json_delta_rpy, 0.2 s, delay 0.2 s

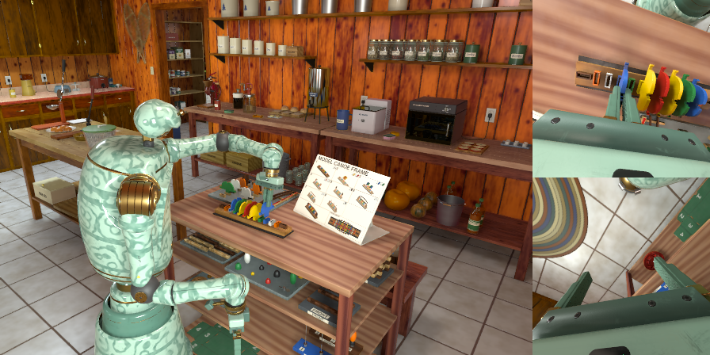R 372 -296 617, 0 0 -100, 0 100 0, 110. L 542 132 917, -13 -11 -99, -70 71 1, 6. Base. Camera 307 -1350 1569, 15 93 -34, 99 -15 0

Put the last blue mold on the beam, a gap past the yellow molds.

{"left": {"position": {"x": 0.2, "y": -0.2, "z": -5.2}, "grip": 0.00}}
